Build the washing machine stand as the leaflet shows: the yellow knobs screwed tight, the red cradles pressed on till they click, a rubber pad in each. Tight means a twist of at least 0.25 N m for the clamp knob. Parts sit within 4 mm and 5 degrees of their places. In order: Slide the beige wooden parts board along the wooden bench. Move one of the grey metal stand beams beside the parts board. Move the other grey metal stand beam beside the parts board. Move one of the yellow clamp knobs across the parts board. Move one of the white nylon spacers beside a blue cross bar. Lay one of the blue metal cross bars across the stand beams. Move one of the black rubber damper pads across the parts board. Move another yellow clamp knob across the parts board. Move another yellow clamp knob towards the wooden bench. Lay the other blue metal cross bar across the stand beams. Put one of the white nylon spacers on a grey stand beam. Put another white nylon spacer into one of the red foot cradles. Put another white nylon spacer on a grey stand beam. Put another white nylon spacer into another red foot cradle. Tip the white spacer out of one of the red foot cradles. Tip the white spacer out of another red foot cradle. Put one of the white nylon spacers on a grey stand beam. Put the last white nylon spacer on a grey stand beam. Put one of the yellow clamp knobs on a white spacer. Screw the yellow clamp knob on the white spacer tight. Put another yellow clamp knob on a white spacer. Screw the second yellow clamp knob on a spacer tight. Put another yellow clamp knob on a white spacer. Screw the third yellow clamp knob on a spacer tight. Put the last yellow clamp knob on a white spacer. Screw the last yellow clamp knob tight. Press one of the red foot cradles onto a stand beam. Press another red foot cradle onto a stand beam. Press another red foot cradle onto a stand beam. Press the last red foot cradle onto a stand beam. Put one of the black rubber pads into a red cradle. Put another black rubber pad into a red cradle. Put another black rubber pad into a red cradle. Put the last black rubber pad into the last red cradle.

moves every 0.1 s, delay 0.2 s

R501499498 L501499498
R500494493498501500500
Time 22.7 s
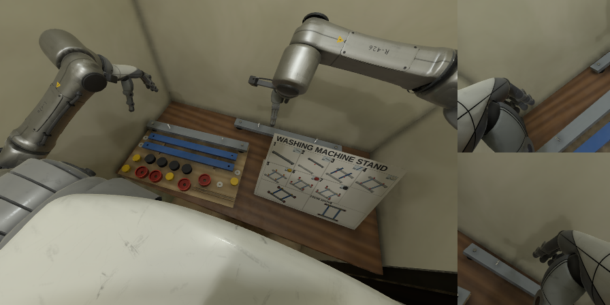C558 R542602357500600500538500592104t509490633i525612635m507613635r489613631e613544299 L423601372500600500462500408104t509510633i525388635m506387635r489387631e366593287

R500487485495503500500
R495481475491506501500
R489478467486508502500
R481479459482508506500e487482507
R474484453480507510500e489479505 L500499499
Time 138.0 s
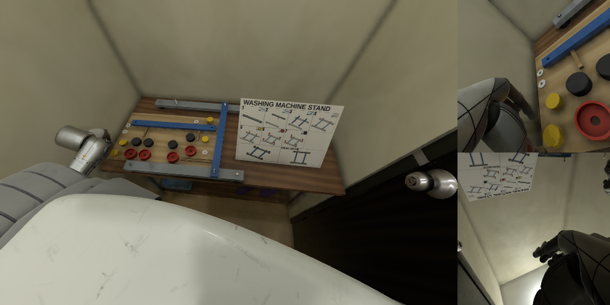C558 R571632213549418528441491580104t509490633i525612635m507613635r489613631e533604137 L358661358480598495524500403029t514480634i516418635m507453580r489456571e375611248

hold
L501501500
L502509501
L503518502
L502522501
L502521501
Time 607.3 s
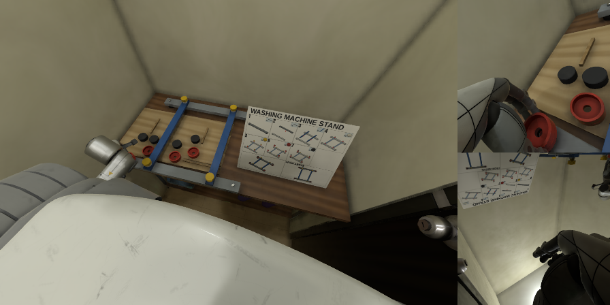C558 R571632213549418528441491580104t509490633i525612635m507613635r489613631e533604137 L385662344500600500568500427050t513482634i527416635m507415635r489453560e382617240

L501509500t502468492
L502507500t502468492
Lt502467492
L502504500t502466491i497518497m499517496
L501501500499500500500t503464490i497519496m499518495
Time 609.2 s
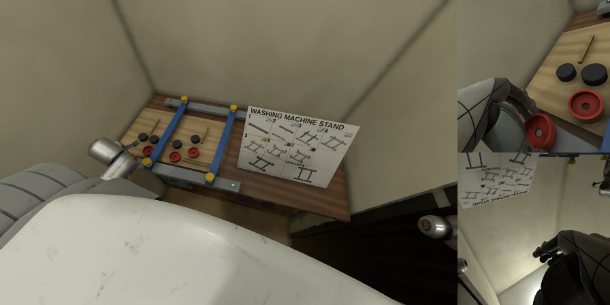C558 R571632213549418528441491580104t509490633i525612635m507613635r489613631e533604137 L384664344500600500568500427055t513484634i526414636m507413636r489453560e382617240

L501474500t499508500i500493500m500492500r500502505
L510470504e491493511
L526473511500502500500m500497500r500501506
L543484517500504500500t500501500i499500500m500501500r500501506
L556501520499504500500r500501505
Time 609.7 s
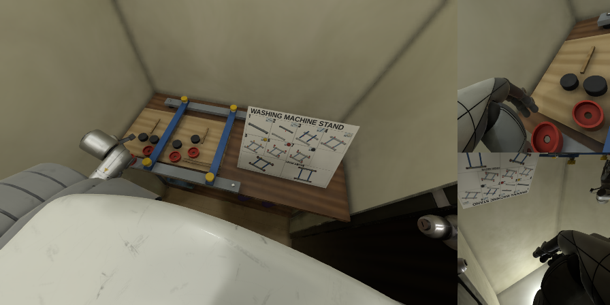C558 R571632213549418528441491580104t509490633i525612635m507613635r489613631e533604138 L387653345500600500568500427069t512491634i526407636m507405635r489455564e380615242

L563511518499505500500t500499500r500501504
L566514513499505500500r500501502e525524531
L564514506500505500500e526522525
L560514501500504500500e528521519
L549514499500503499500e525517512
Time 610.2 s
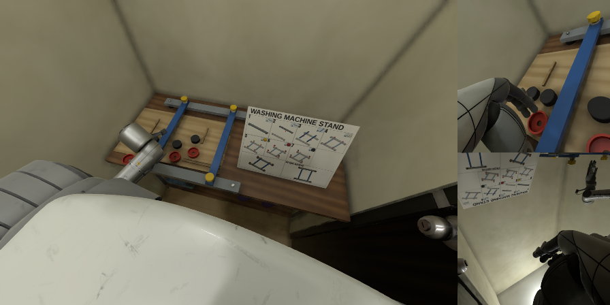C558 R571632213550418528441491580104t509490633i525612635m507613635r489613631e533604137 L416655353499600500562500422068t512491634i525407636m507407635r489456571e388624257

L533514499500503499500
L517512499
hold
hold
L500500500
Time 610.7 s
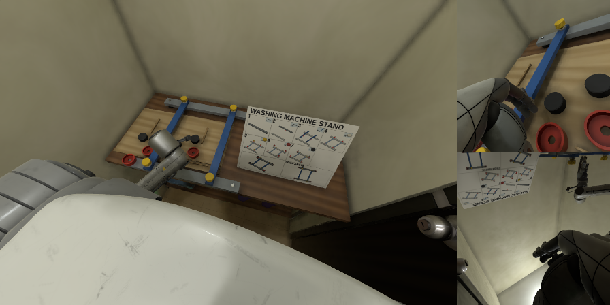C558 R571632213550418528441491580104t509490633i525612635m507613635r489613631e533604137 L434662353499600500558501419068t512491634i525407636m507407635r489457571e398632263

hold
hold
L500509500
L500519500
L500522500
L500519500
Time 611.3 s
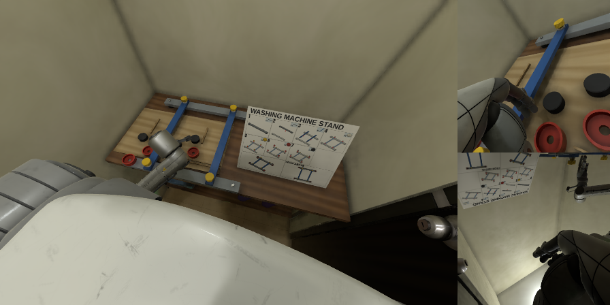C558 R571632213550418528441491580104t509490633i525612635m507613635r489613631e533604137 L434663353500600500558500419068t512491634i525407636m507407635r489457571e398632263

L501515500
L501511500
hold
L501501500
hold
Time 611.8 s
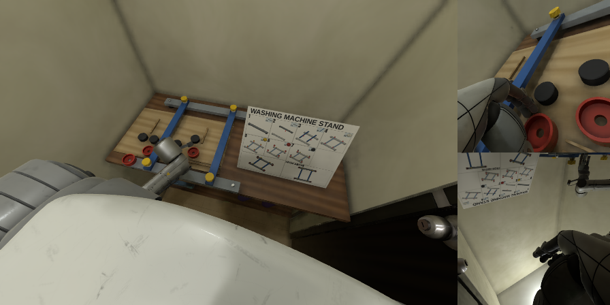C558 R571632213550418528441491580104t509490633i525612635m507613635r489613631e533604137 L434673353499600500558500419068t512491634i525407636m507407635r489457571e400633260

hold
Lt501496500i501502500m500504500
Lt501492501i501506500m500507500
Lt502490501i500509500m500510500
Lt502490500i500511500m500510500
Lt500498500i500501500m500501500
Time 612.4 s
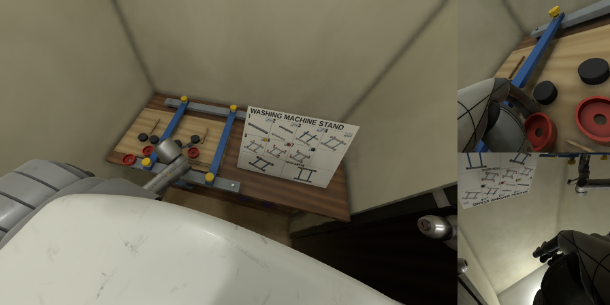C558 R571632213550418528441491580104t509490633i525612635m507613635r489613631e533604137 L434673353500600500558500419058t513486634i526411636m507412635r489457571e400633260

Lt501481497i499506499m499507498r500500498
Lt503464490i498514497m499515495r500500497
Lt504458487i498520496m499520494r500500497
L500496500t503460487m500520494r500500497
L500489500t504458486i498525495m500525493r500500497e495497504
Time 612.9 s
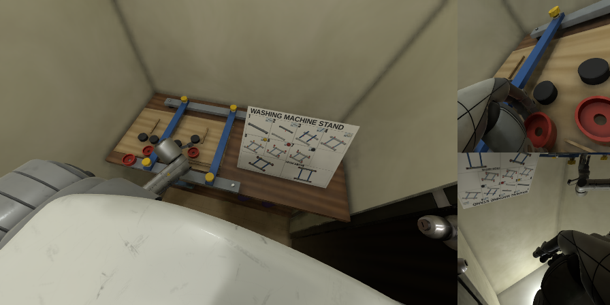C558 R571632213550418528441491580104t509490633i525612635m507613635r489613631e533604137 L434673353500600500558500419050t513481634i526415635m506415635r489457569e400633260

L500478502500501500500t504458486m500524493r500500497
L499466506t503460487i497523495m500523493r500500497
L495466520t503463489i497519496m500520494r500499497
L488476541500501500500t502468491i497517497m500517495r500499497
L483486557499502500500t502471493i498515498m499516496e494490547
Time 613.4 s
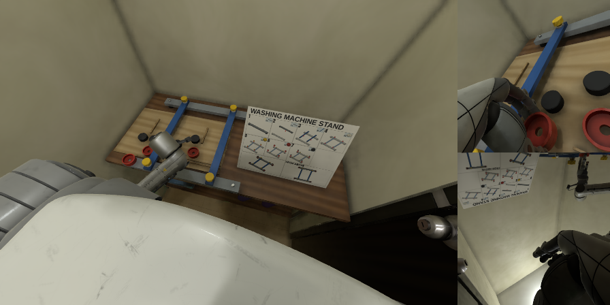C558 R571632213549418528441491580104t509490633i525612635m507613635r489613631e533604138 L433663355500600500558500418049t513481634i527416636m507416635r489456564e398632263

L480491563500503500500t502473493i498514497m499515496r500499498e493487549
L480493564500503500500t501474494i498513498e496486547
L480493563501503500500t501474494m500514497r500499499e499485546
L481491563t502469493i498515498m500516496r500498499e501483545
L481492562501502501500t502466491i498517497m500518495
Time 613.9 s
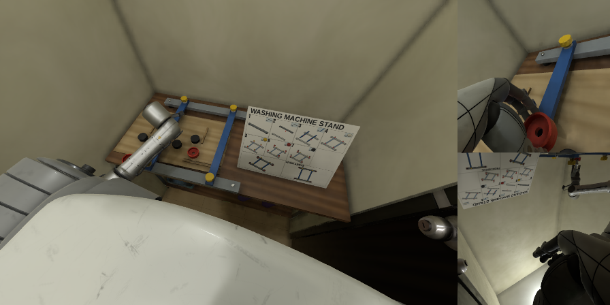C558 R571632213549418528441491580104t509490633i525612635m507613635r489613631e533604137 L424657383500600498554499416050t513482634i526416635m506416635r489455561e396627285

L480493562501503501500t502465491i498518497
L480493562t502465491
L480493562502502500500t502465491
L481492562502503500500t502465491
L482493560t502466491i497517497
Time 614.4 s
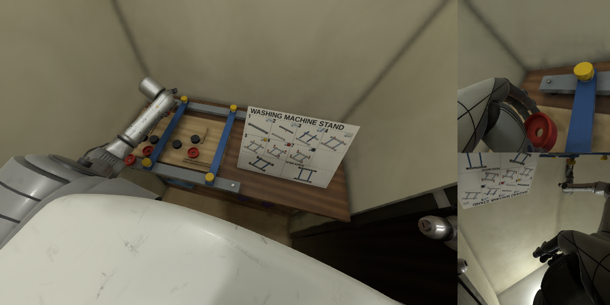C558 R571632212549418528441491580104t509490633i525612635m507613635r489613631e533604137 L414654416500600498551498414050t513482634i527416636m507416635r489453560e399617309

L482494556502502501500t502466491
L485497544502502501500t502466491
L490503529t502466491
L495505515t502466491
Lt502465491
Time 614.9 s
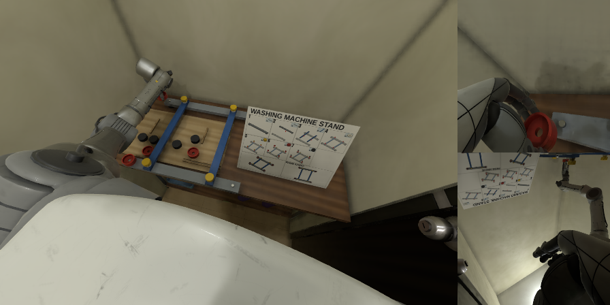C558 R571632212550418528441491580104t509490633i525612635m507613635r489613631e533604136 L405652443500600498547498412050t513482634i526416636m507416635r489453560e410603331

Lt502465491
L500500498t502465491
Lt502466491
L505503501t502466491
L512509505501500500500t501466491
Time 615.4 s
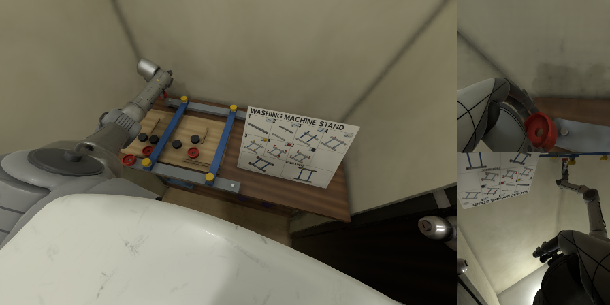C558 R571632212550418528441491580104t509490633i525612635m507613635r489613631e533604137 L405654446500600500547500412050t513482634i526416636m507416635r489453560e414601335

L517513507t501466491
L516514506t501466491
L510513504t501466491
L505511501t501466491
L502510499t501466491
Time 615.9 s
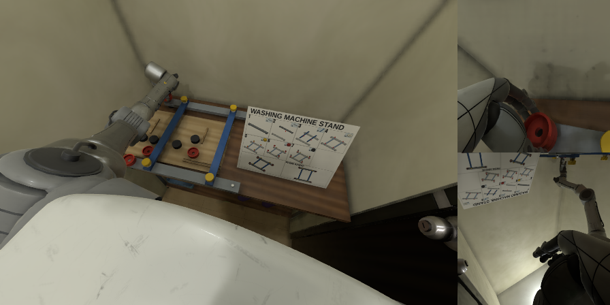C558 R571632212550418528441491580104t509490633i525612635m507613635r489613631e533604137 L410660449500600500547500412050t513482634i526416636m507416635r489453560e420601338

L501508499t501466491
L501508499t501466491
L501507499t501466491
L501507498t501466491
Lt501466491
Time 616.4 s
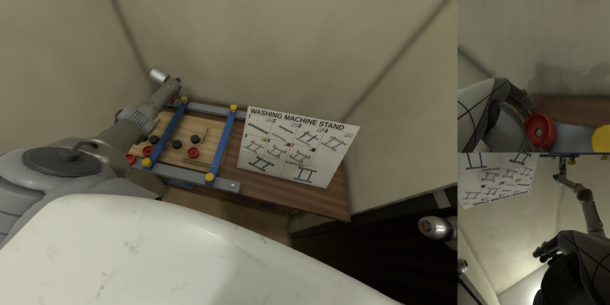C558 R571632212550418528441491580104t509490633i525612635m507613635r489613631e533604137 L411665450500600500547501412050t513482634i526416635m506416635r489453560e424601339

L500504499500500500500t501466491
L500501499t501466491
L500499499t501466491
L500497499t500466491
Lt500466491
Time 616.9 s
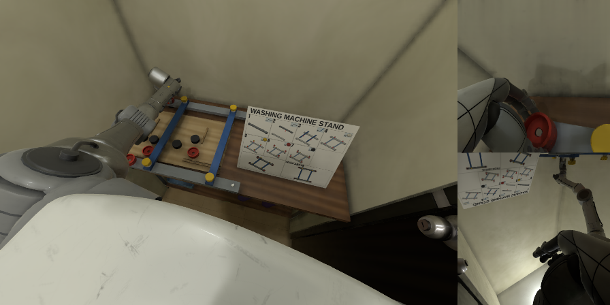C558 R571632213550418528441491580104t509490633i525612635m507613635r489613631e533604137 L411665450499600501547501412050t513482634i526416635m506416635r489453560e424602340

L500497499t500466491
Lt500466491
Lt500466491
Lt500466491i498516497m501517495
Lt499482497i499508499m500509498
Lt500499500i500501500m499500500
Lt500501500i500499500m499500500
L501497498m500499500
L501494498t500499500i500499500
L500490498t500500499i500499500m500499500
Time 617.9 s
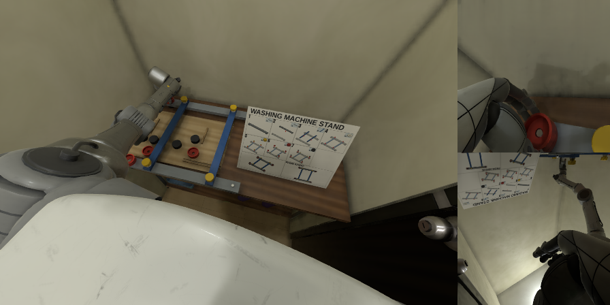C558 R571632212550418528441491580104t509490633i525612635m507613635r489613631e533604137 L411665449500600501547501412054t513485634i526415636m506415635r489453560e424602339

L502485495500502500500t499504500i499495500m500495500
L506481488500505500500t499508500i500492500m500492500r500502505e478505487
L512484474500510500500t499507500
L520492458500517500500t500503500i500498500m501497500r500501506
L526500445499522500500m501500500r500501506
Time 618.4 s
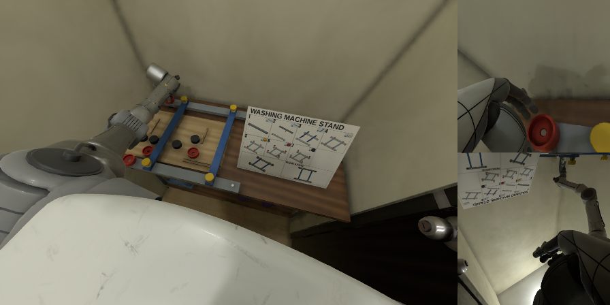C558 R571632212550418528441491580104t509490633i525612635m507613635r489613631e533604137 L412658446499600501543501410066t512490634i526408636m506408636r489454563e418603336

L529502440499524499500t500499500r500501505
L530503439499524499500r500502504
L531504439499525499500r500501502e463505457
L531505439498525499500
L530504439498525499500
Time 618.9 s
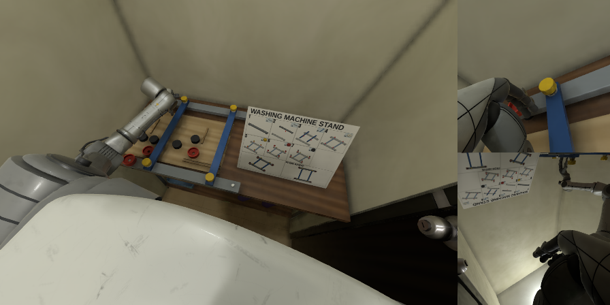C558 R571632213549418528441491580104t509490633i525612635m507613635r489613631e533604137 L426659419499600502506502400068t512491634i526408636m507407636r489457571e398614313

L530504439498525499500
L531504439499525499500
L531504439498525499500
L531504440498525499500
L530504442498525500500
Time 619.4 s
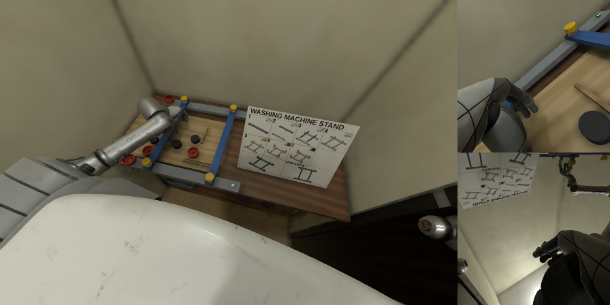C558 R571632213549418528441491580104t509490633i525612635m507613635r489613631e533604137 L441660388499600502463502407068t512491634i526408636m507407636r489457571e383612294

L528504445499523500500
L523503454499519499500
L517503466499514499500
L511501480499508499500
hold
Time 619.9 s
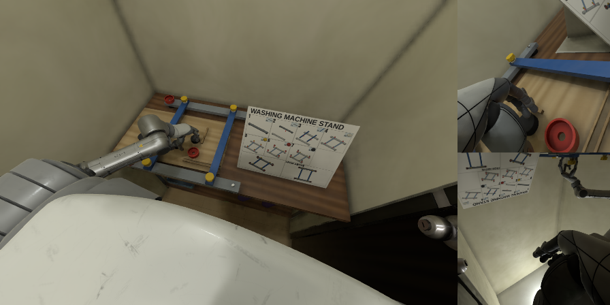C558 R571632213549418528441491580104t509490633i525612635m507613635r489613631e533604137 L454662362499600502430501428068t512491634i526408636m507407636r489457571e374607284

L502500498499501500500
L501500500
hold
L501504501
L502513502499500499500
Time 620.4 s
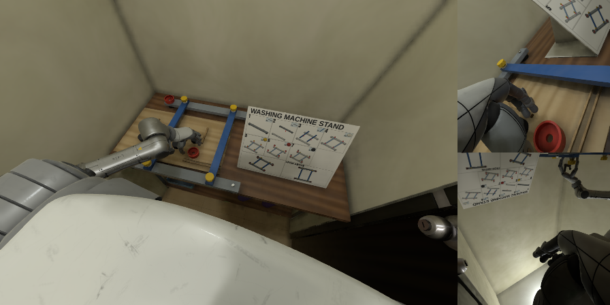C558 R571632213549418528441491580104t509490633i525612635m507613635r489613631e533604137 L456662358499600501427500432068t512491634i526408636m507407636r489457571e373606283

L503519502
L502520501
L501516500
L500512499
L500508499
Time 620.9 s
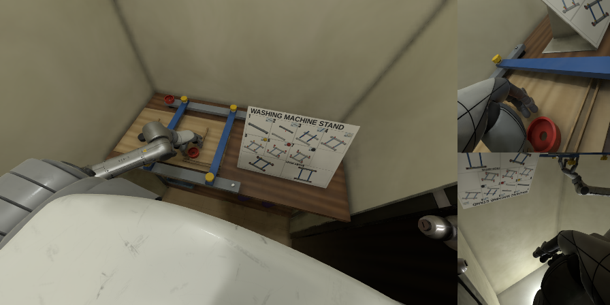C558 R571632213550418528441491580104t509490633i525612635m507613635r489613631e533604137 L457670359500600500427500432068t512491634i526408636m507407636r489457571e375608282

hold
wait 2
Lt501496500i500502500m500504500
Lt501493500i500506500m500507500
Lt502490500i500509500m500510500
Lt502488501i500511500m500510500
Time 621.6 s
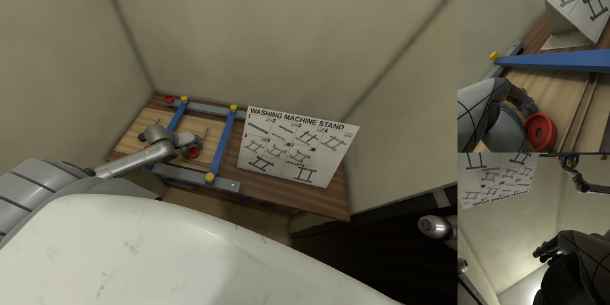C558 R571632213549418528441491580104t509490633i525612635m507613635r489613631e533604137 L456673359500600500427500432067t512491634i526408636m507408636r489457571e376610282

Lt502490501i500505500m500506500
Lt500494499i500503499m500504499
Lt502476495i499511498m499511496r500500498
Lt504461489i498519496m499519494r500500497
L501496500t504456486i498521495m499521493r500500497
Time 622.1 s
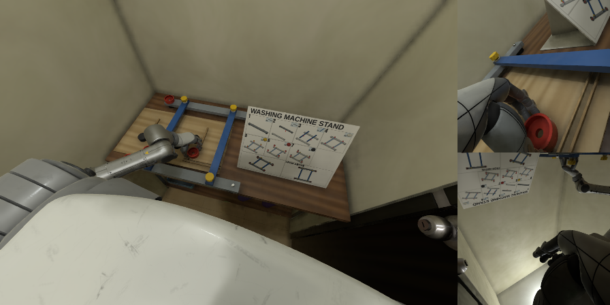C558 R571632213549418528441491580104t509490633i525612635m507613635r489613631e533604137 L456673359500600500427500432052t513485634i526416635m507416636r489457571e376610282

L501489500t505456485i497524494m499523492r500500497
L505479503500501500500t504456485r500500497
L511471509500502500500t504458487i497523495m500523493r500500497
L523472520500505500500t503461489i498521496m500521494r500500497
L537480533500507500500t503465491i498519497m500519495r500499497
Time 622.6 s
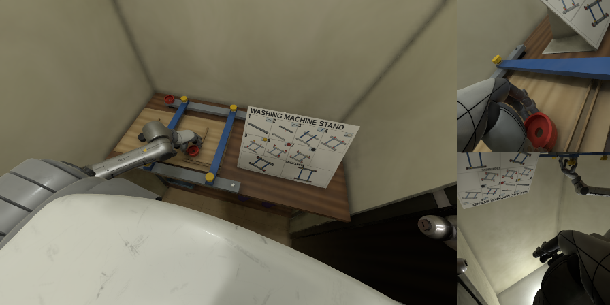C558 R571632213549418528441491580104t509490633i525612635m507613635r489613631e533604137 L458667360500600500426500432049t513482634i526417635m506417635r489457566e375608283

L547488541500509500500t502470492i498516497m500516495r500499497
L550491544500510500500t501474494i498514497m500514496
L550491544500510500500t501477496i498513498m501513497r500499498
L550491543500510500500t501476496
L550490542500510500500t501472494i499514497m500514496r500498499
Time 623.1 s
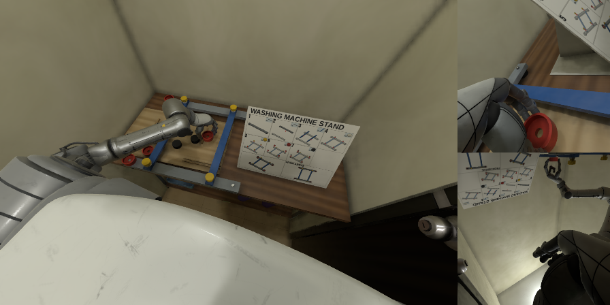C558 R571632212550418528441491580104t509490633i525612635m507613635r489613631e533604137 L478659378500600500417500444050t513483634i526417635m506417635r489456562e387608306

L549490543501509500500t502470493
L549491543501509499500t502467492i498516497m499516495
L550491542501510499500t503464491i497517497m500517495
L550491542501510499500t503462489i497518496m500518494
L549491543501509500500t503462489
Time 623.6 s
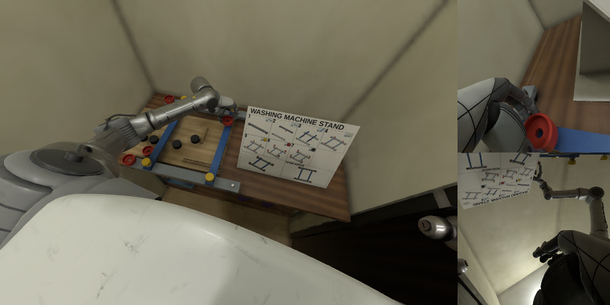C558 R571632212550418528441491580104t509490633i525612635m507613635r489613631e533604137 L503655400500600499409499459050t513483634i526418635m507418635r489453560e412605332

L547491541501509500500t503463490
L544492538501508500500t502464491
L536497530501506500500t502466491i498517497m500517495
L524504520502504500500t502468492i498516497m500516496
L512506510502503500500t502470493i498515497m500515496
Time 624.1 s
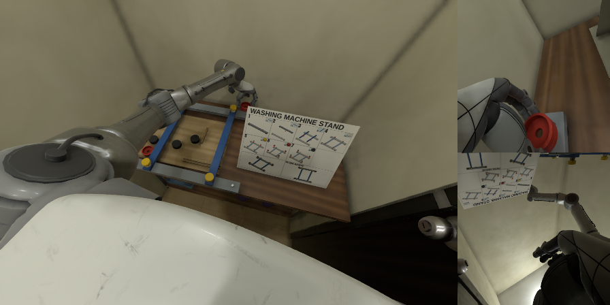C558 R571632212550418528441491580104t509490633i525612635m507613635r489613631e532604137 L527652421500600498403499474050t513483634i526418635m507418635r489453560e446593348

L504504503t501471493i498514497m499514496
Lt501472494i498514498
Lt501473494
Lt501471494m500514496
Lt501471493
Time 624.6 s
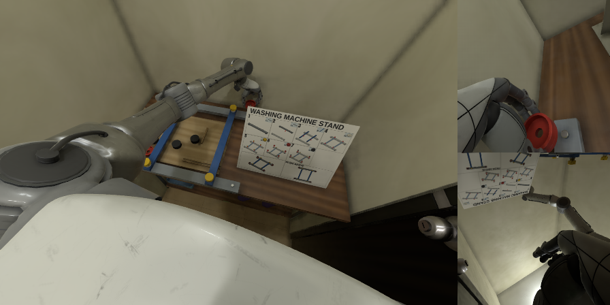C558 R571632212550418528441491580104t509490633i525612635m507613635r489613631e532603137 L532654425500600500402500478050t513483634i526417635m506417636r489453560e461588350

L499499499t501471493i498515497m500515496
L498499498t501470493
Lt502469493i498516497m500516496
Lt502467492i498517497m500516495
Lt502467492
Lt502468492
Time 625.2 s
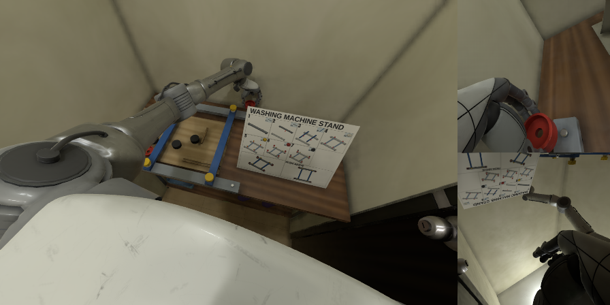C558 R571632212550418528441491580104t509490633i525612635m507613635r489613631e532604137 L531654425500600500403500478050t513483634i526417636m507417636r489453560e460589350

L500499497t501468492
L502505490t501468493i497516497
L503511483t501468493
L503515481500500499500t501468493
L502514486t501469493i498516497m500515496
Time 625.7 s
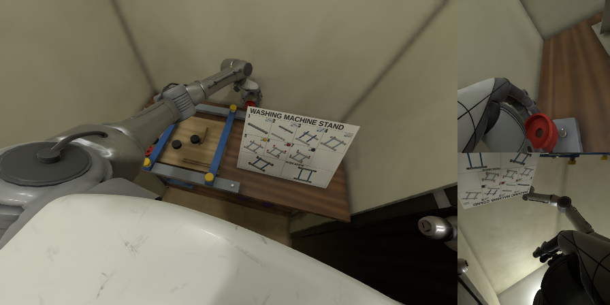C558 R571632212550418528441491580104t509490633i525612635m507613635r489613631e532604137 L532655424500600500403500478050t513483634i526417636m507418635r489453560e459590350

L501513492t501469493
L501511496t501469493
L501510498t501469493
L500508499t501469493i498515497
L500507499t501469493
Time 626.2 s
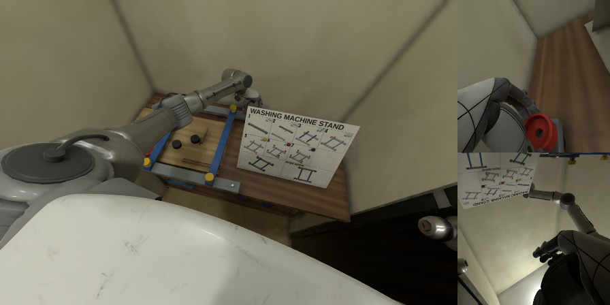C558 R571632212550418528441491580104t509490633i525612635m507613635r489613631e532604137 L533662418500600500403500478050t513484634i526417636m507418635r489453560e456596347

L499507499t501469493
Lt501469493
Lt501468493i498516497
L500501499t501467492m500516496
L500499498t501467492
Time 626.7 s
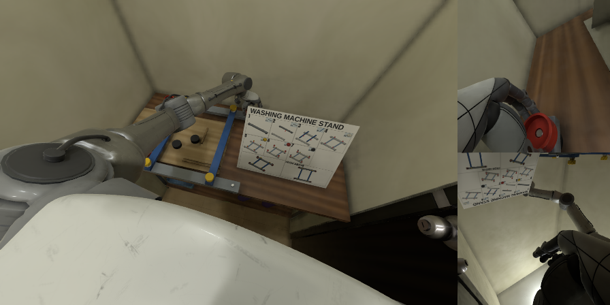C558 R571632212550418528441491580104t509490633i525612635m507613635r489613631e533604137 L533665419501600500403501478050t513483634i526417635m507418635r489453560e459596347

L499497498t501467492
L499495498t501467492
Lt501467492m500516495
Lt501468492
Lt501468492
